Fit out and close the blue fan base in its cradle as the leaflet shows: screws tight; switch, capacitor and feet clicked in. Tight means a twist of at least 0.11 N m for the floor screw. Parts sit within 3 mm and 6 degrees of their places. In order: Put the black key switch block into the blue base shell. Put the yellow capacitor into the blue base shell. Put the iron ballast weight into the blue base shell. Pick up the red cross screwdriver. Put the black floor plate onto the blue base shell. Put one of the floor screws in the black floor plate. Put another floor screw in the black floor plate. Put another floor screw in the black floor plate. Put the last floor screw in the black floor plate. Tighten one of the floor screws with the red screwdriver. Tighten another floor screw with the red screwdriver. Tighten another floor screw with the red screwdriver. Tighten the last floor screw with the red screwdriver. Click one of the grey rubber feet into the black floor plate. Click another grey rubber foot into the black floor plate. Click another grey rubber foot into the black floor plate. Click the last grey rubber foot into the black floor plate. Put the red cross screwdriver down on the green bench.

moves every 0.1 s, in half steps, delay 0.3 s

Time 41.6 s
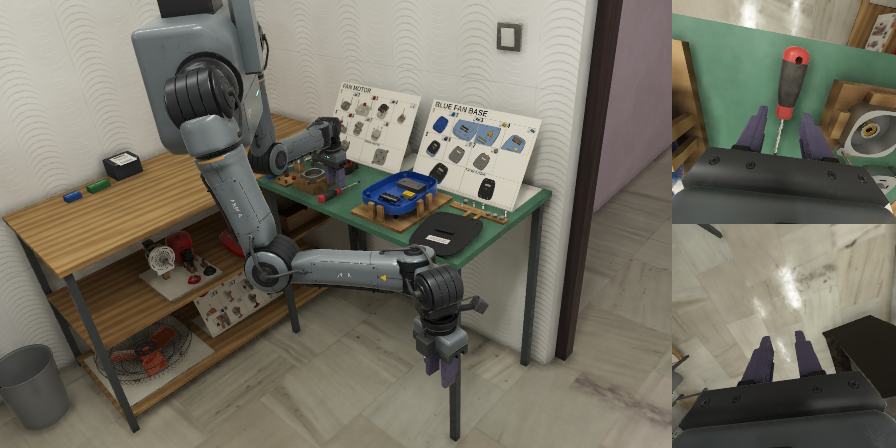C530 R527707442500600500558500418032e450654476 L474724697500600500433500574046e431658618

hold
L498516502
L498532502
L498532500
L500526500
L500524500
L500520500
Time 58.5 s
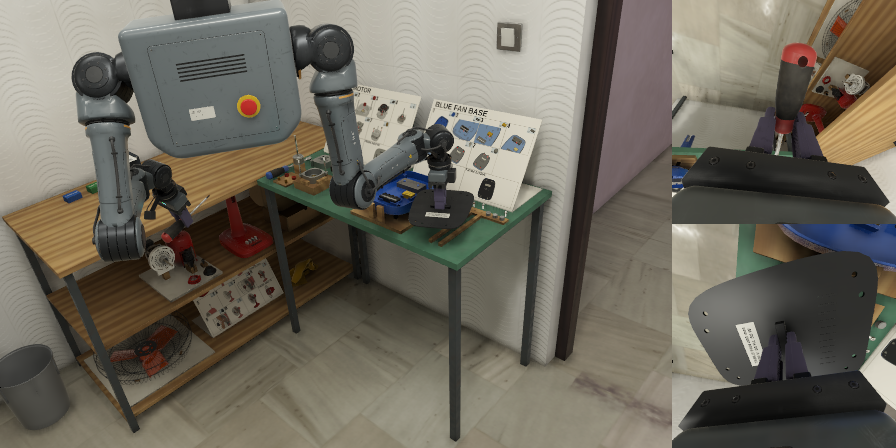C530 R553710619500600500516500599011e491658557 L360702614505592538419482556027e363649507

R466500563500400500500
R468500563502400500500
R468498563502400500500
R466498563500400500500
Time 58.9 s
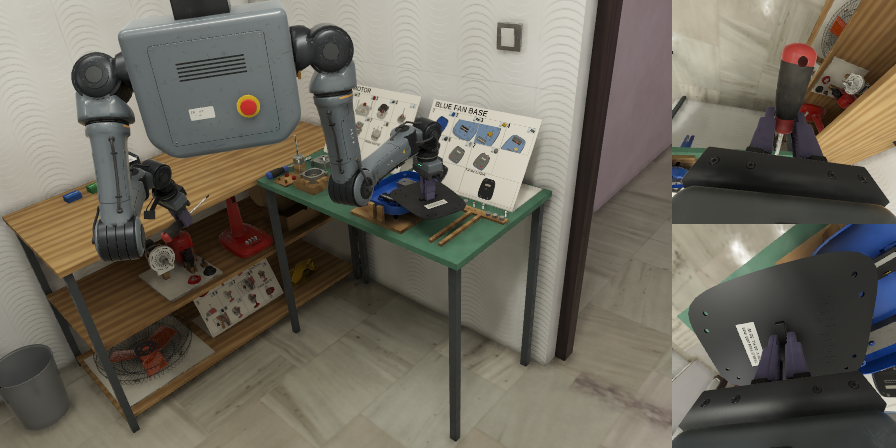C530 R546709631500600500451500587011e491658561 L360702614505592538419482556027e363649507

R468498563500400500500
R468500561500400500500
R468500561500402500500
R470498559500406502500
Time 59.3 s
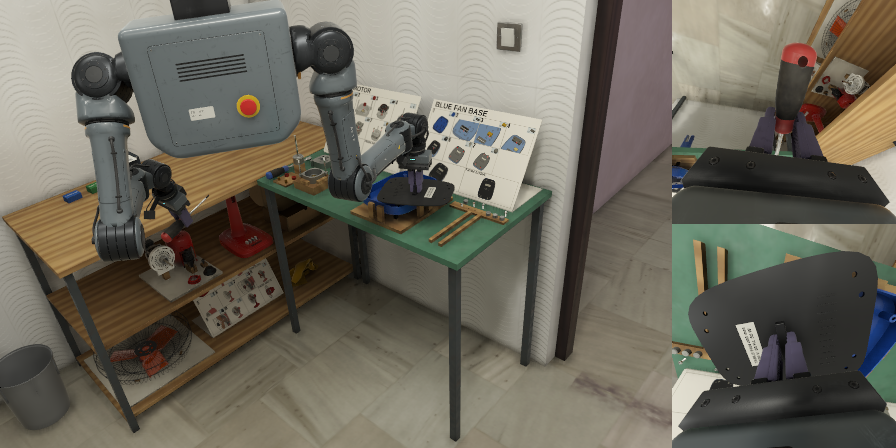C530 R539709645500600500404500528011e491658568 L360702614505592538419482556027e363649507

R475500550502422502500
R482506538502442500500
R490518519500466500500
R495524508500486500500
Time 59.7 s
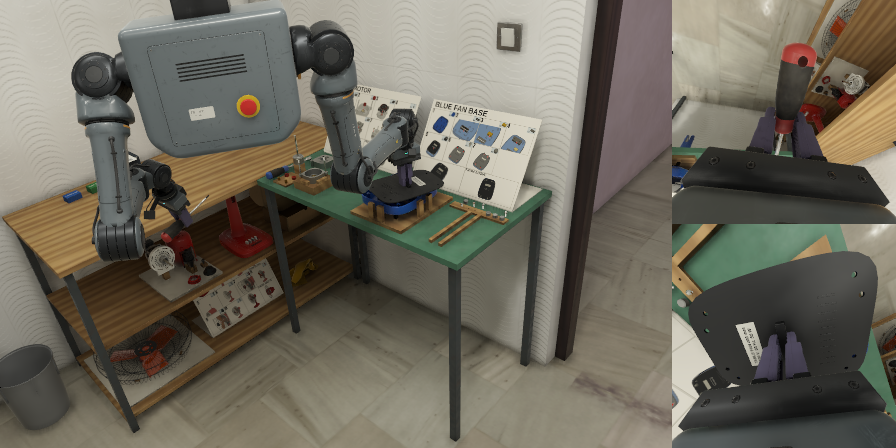C530 R532710658500600499411499455011e492657578 L360702614505592538419482556027e363649507

R498516502
hold
hold
hold
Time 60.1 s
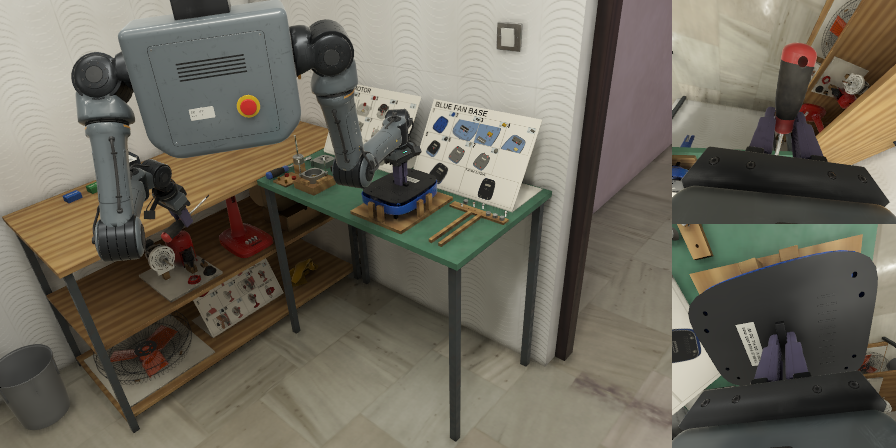C530 R529713663500600499428499430011e493656581 L360702614506592538419482556027e363649507

R500500500
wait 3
R502500500
R502504502
R502508502
R500508502
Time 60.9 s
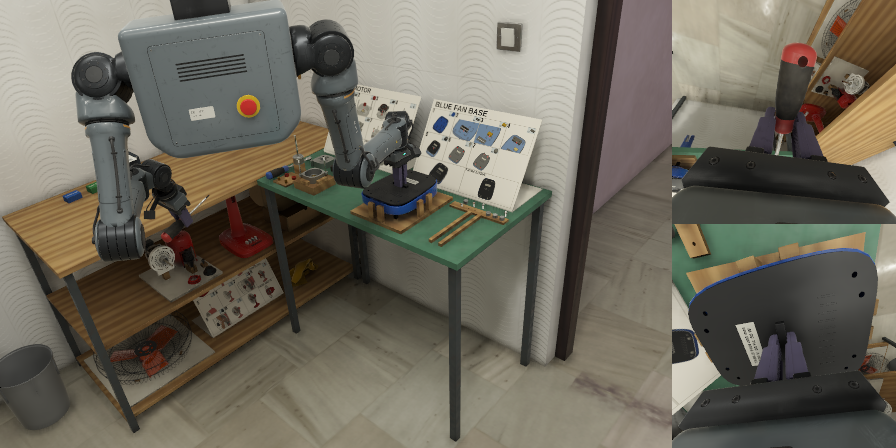C530 R529714663500600500428500431011e493656581 L360702614506592538419482556027e363649507

R500508498500500500500
hold
R500500500500500500500
hold
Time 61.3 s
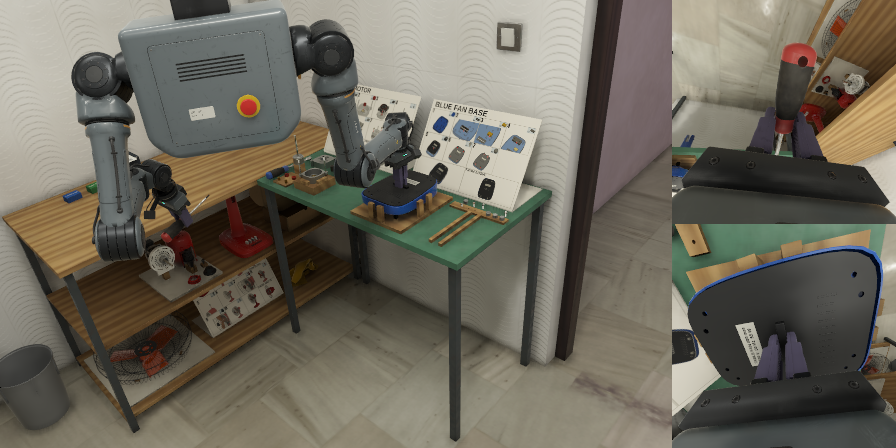C530 R529715664500600500428500431011e494656581 L360702614506592538419482556027e363649507

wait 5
R498500498
R498502496
hold
hold
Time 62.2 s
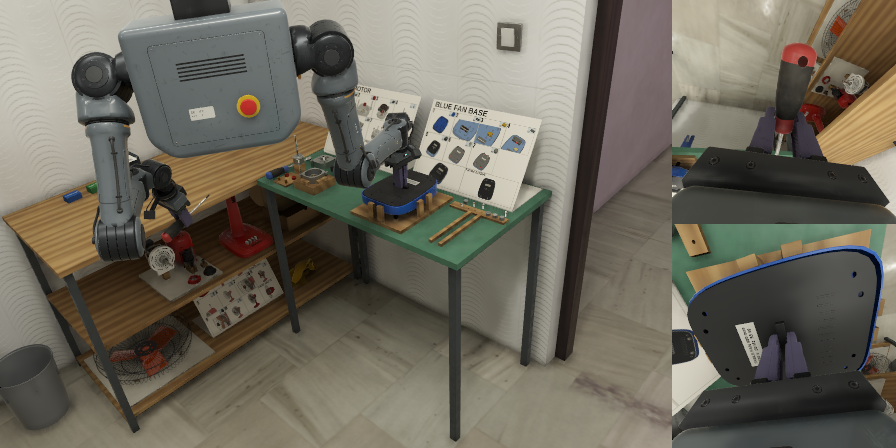C530 R529715664500600500428500431011e494656581 L360702614506592538419482556027e363649507

hold
R502502500
R502502502
hold
R500502502
R498502502
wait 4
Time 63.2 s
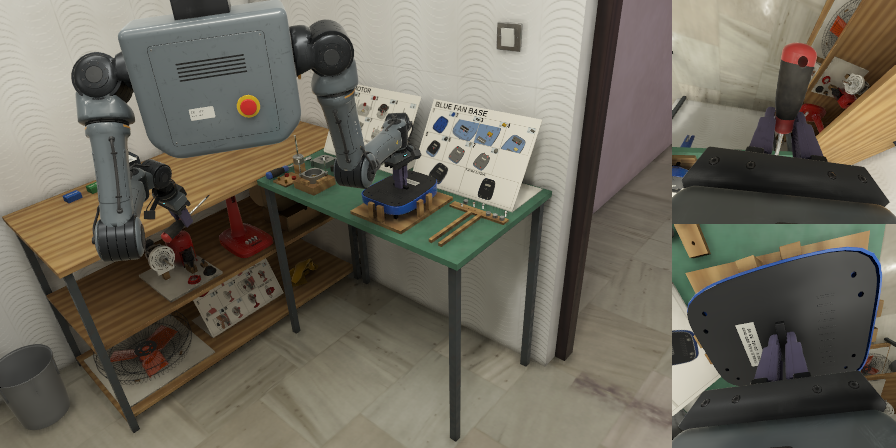C530 R529715664500600500428500431011e494656581 L360702614506592538419482556027e363649507

R500504500
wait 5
R500506500
hold
hold
hold
hold
R500504498
R498504498
hold
R496506500
R498506502
hold
hold
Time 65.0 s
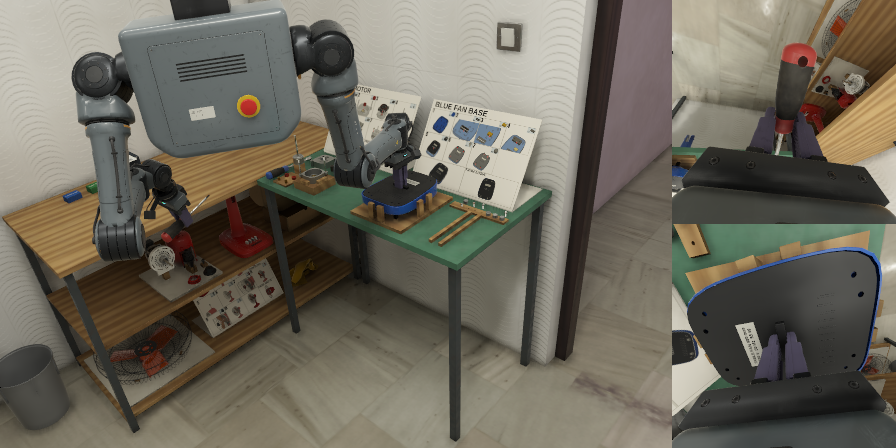C530 R529715664500600500428500431011e494656581 L360702614506592538419482556027e363649507

R498506504
R500504504
R502504502
hold
hold
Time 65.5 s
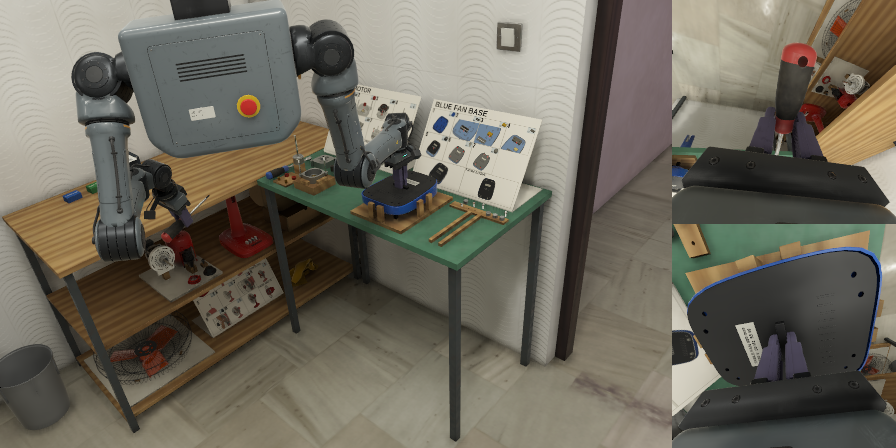C530 R529715664500600500428500431011e494656581 L360702614506592538419482556027e363649507

R504504500
hold
R502504498
R502504496500500500500
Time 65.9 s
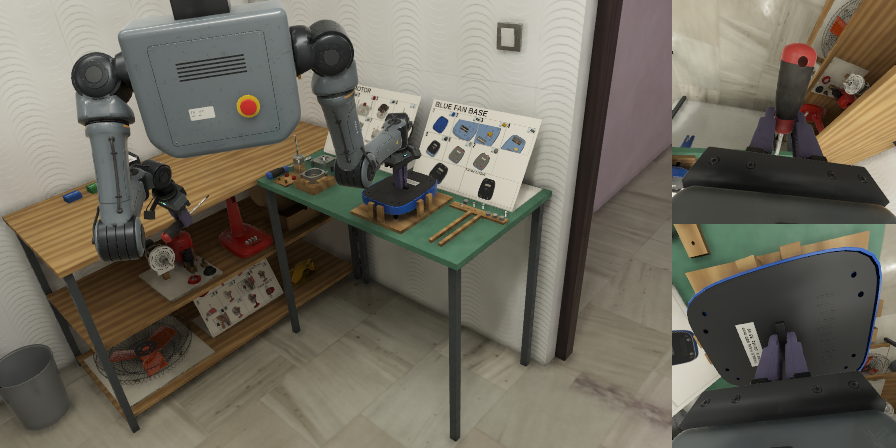C530 R529715664500600500428500431011e494656581 L360702614505592538419482556027e363649507

hold
R500504496
R499504494
R499506494
R497506494
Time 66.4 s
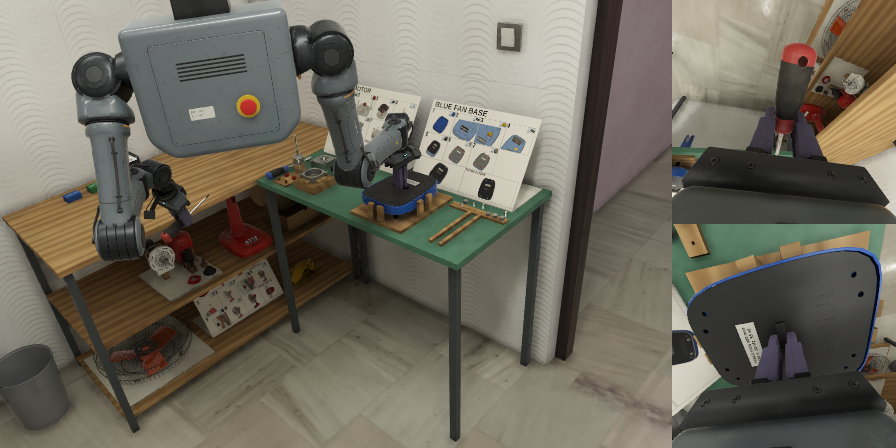C530 R529715664500600500428500431011e494656581 L360701615505592538419482556027e363649507

R496506496
R496506498
R498506498
R500506498500500500500
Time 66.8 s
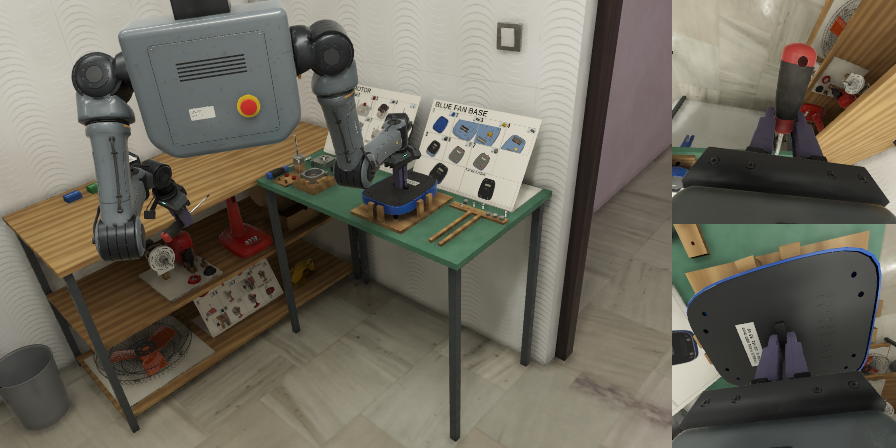C530 R529715663500600500428500431011e494656580 L360701615506592538419482556027e363649507

R500508498
hold
R498508498
R498506498500502502500
hold
R498508498498500504500
R496506498
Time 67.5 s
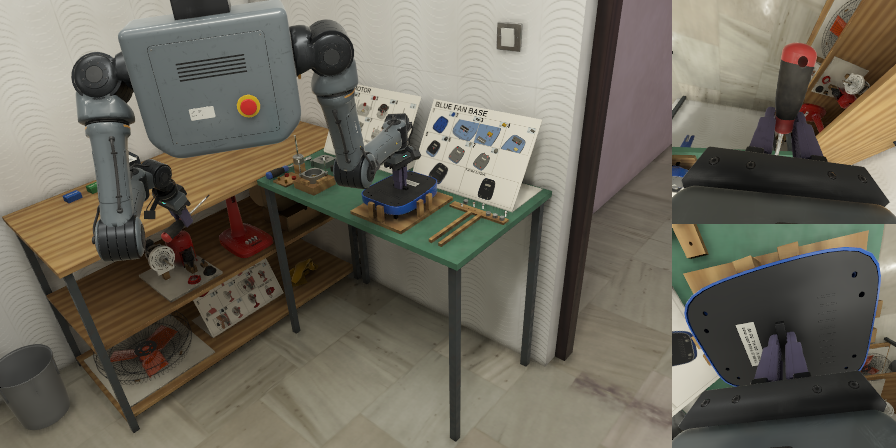C530 R529715663500600500428500431011e494656580 L360702614506592538419482556027e363649507

R496506498500500502500
R498506498
hold
hold
R498506496
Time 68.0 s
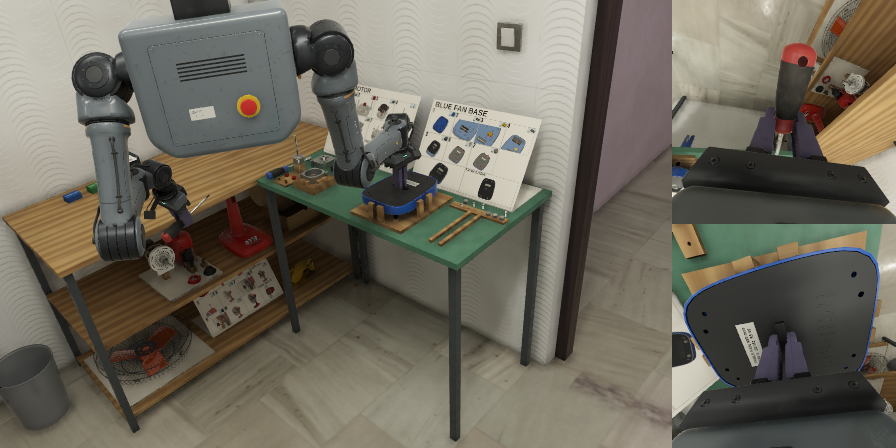C530 R529715663499600499428499431011e493656581 L360702614506592538419482556027e363649507

R499506494
R497508494
R494508495
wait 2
R492506495
R492508497
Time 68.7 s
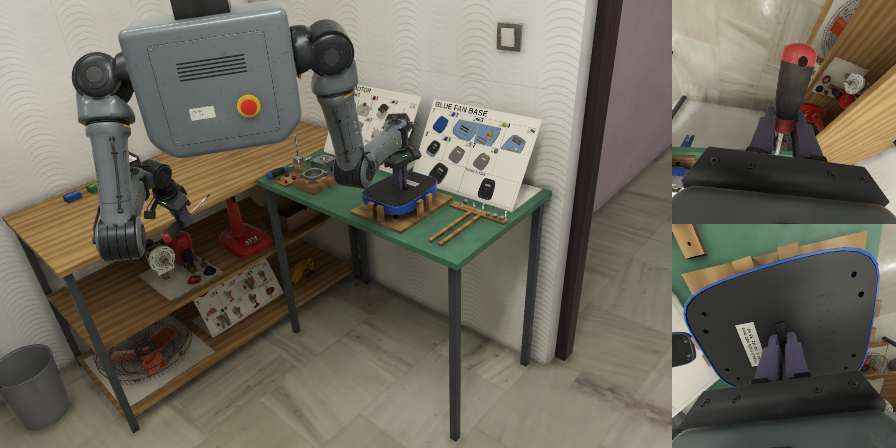C530 R529715663499600499428499431011e493656581 L360702615506592538419482556027e363649507

R494508499
hold
hold
R496508500
R498506500
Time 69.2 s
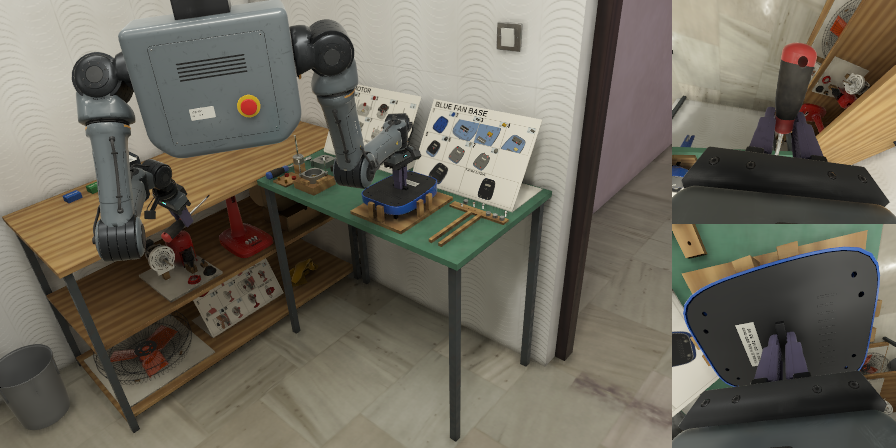C530 R529715663499600500428499431011e493656581 L360702614506592538419482556027e363649507

R500506500
R502506498
hold
R501506494
R501506492
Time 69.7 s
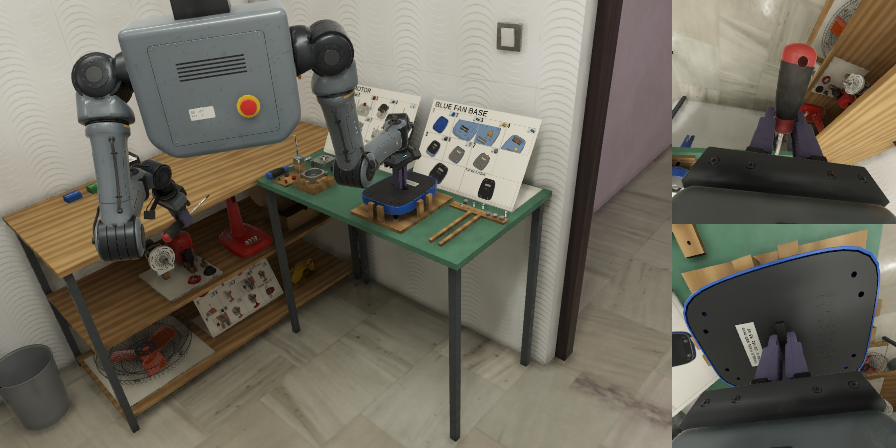C530 R529715663499600500428499431011e493656581 L360702614506592538419482556027e363649507

R501506490
R499506490
R497508488
R497508486
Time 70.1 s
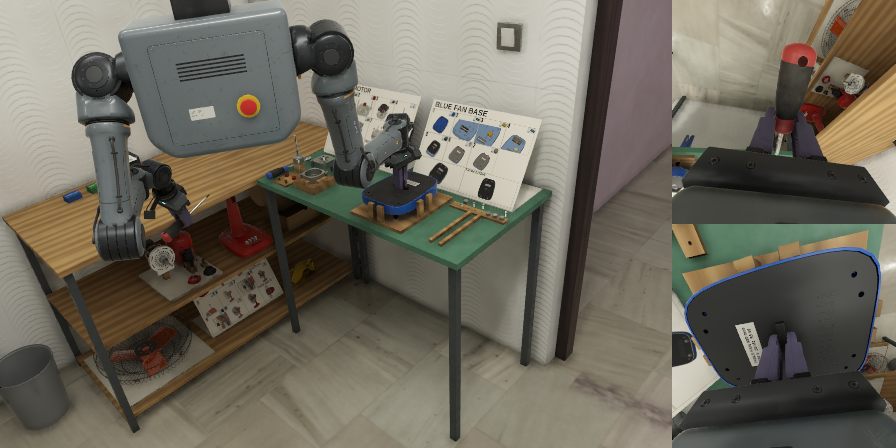C530 R529715663499600500428499431011e493656581 L360701615505592538419482556027e363649507

hold
R495508487
R495510487
R495510489
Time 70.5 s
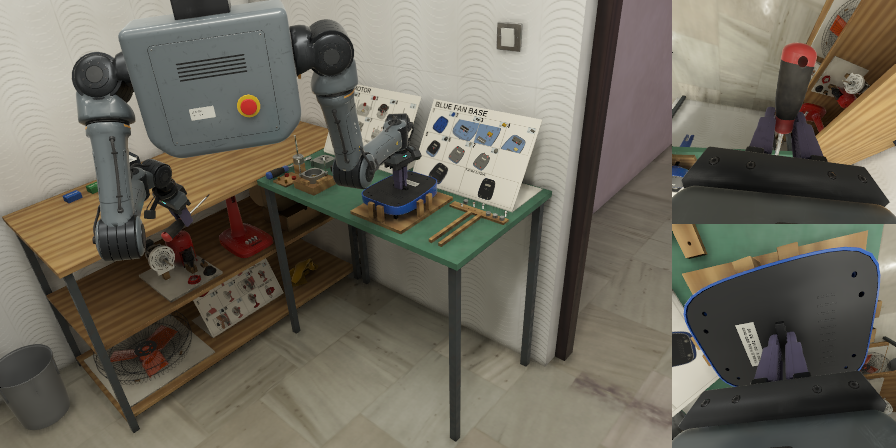C530 R529715663499600500428500431011e493656580 L360701615506592538419482556027e363649507

R495510493498498502500
R494510495
R496510498498496502500
R496510500498498502500
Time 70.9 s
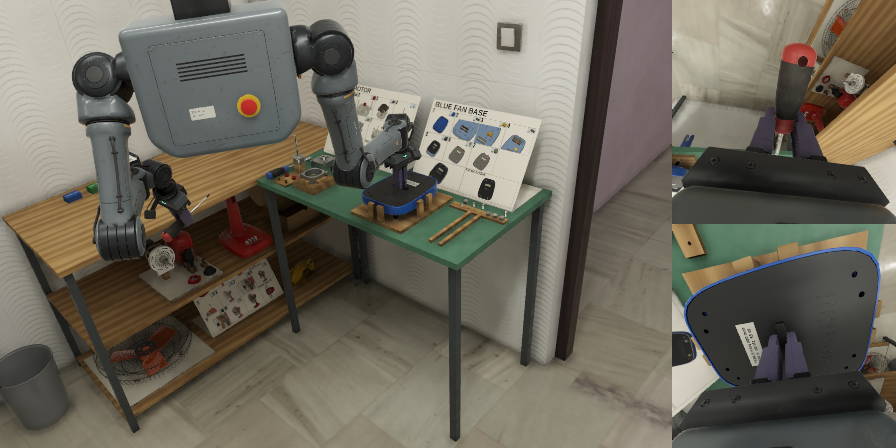C530 R529715663499600500428500431011e493656580 L360701615506592538419482556027e363649507

R496508500498500502500
R496506500498504500500
hold
R496506500
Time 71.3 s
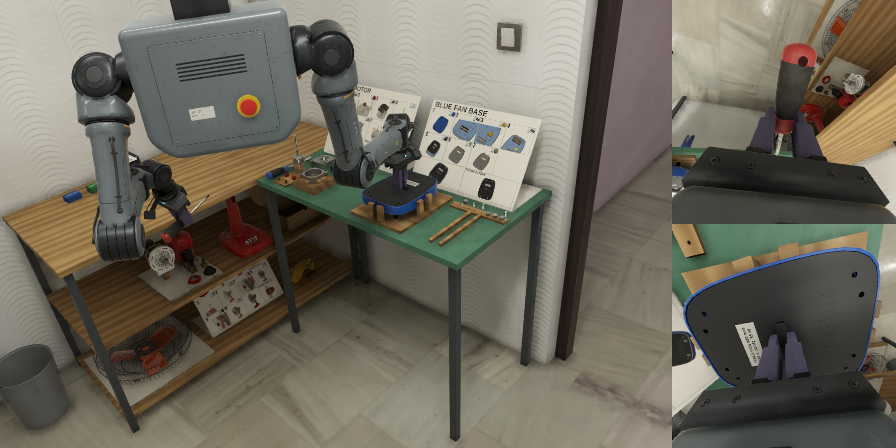C530 R529715663499600500428499431011e493656581 L360702614506592538419482556027e363649507

R494506499500502500500
R496506502
hold
R496506504
R495506508
